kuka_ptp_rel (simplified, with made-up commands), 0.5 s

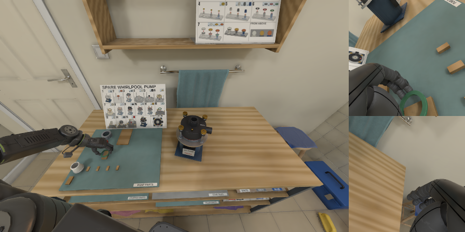R joints 27 104 -4 120 96 -71 29, 419 -383 383, 0 0 -100, 100 0 0, 81, tips 13 -10 103, 18 89 104, 3 90 105, -11 90 102, -24 88 86. L joints 92 96 -128 87 139 -47 -95, 339 497 35, 0 0 -100, -58 82 0, 41, tips 13 -12 104, 20 -66 106, 5 -66 105, -8 -33 49, -18 -33 44. Torso joints 720. Base. Head 18 42. Camera 132 27 617, 71 23 -67, 31 -95 0

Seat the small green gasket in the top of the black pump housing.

R: PTP_REL {A1 -0.26, A2 0.00, A3 0.22, A4 -0.04, A5 -0.01, A6 0.02, A7 0.02}
L: PTP_REL {A1 2.04, A2 -3.09, A3 13.27, A4 8.90, A5 -14.14, A6 -1.97, A7 28.92}
L: GRIP(26.2)
